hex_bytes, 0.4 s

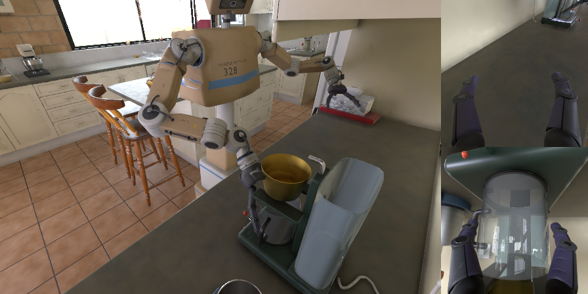R 143 460 376, 43 62 -65, 83 0 55, 126, tips 0 -74 146, 0 74 146. L 612 393 987, -4 45 -89, -100 4 7, 126, tips 0 75 146, 0 -74 147. Camera 562, -1 54 84, 100 3 0

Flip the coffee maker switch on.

8047FA721800800800007800800800800800800800800800800800800000800800800800800800
